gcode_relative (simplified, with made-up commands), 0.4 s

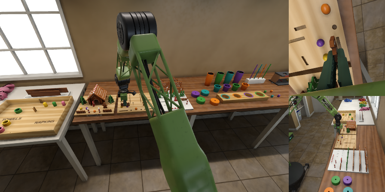R 841 251 66, 0 0 -100, -100 0 0, 6. Base. Camera 26 186 757, 80 -9 -60, -11 -99 0

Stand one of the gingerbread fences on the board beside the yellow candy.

G91 G1 X-4.5 Y16.4 Z-32.6 A0.0 B0.0 C0.0 S0.0
